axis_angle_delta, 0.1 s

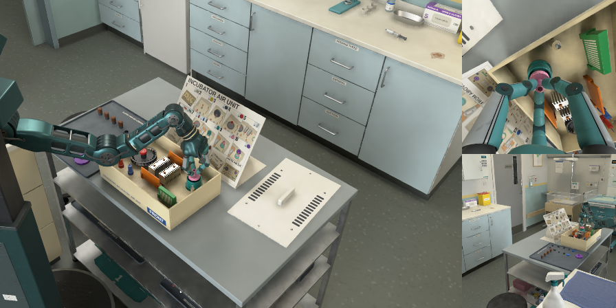R 214 -594 132, 0 0 -100, 9 100 0, 10, tips 0 -12 152, 12 7 152, -12 7 152. Base. Camera -1070 -787 1308, 76 4 -65, 9 -100 4

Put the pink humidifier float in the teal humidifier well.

position: 0.0 0.0 -1.1; gripper: 0.0; thumb: 0.1 1.0 -0.5; index: -1.4 -0.9 -0.8; middle: 1.2 -0.5 -0.7
base: 0.0 0.0 0.0
